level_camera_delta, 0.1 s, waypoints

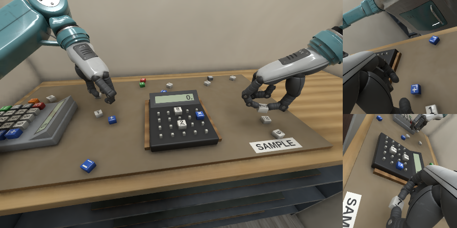R 217 202 260, 1 100 -1, -95 1 30, 7, tips 18 31 107, 19 61 108, 6 44 66. L -183 207 302, 0 100 0, -82 0 58, 21, tips 16 -22 106, 17 -72 108, 7 -43 74. Base. Head 0 40. Camera 1141, 0 64 77, 100 0 0

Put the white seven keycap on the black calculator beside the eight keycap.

R425495507501546501493t500502498i500496498m500500498 L472531511500535500501t500500501i500500500m500500498 E497503
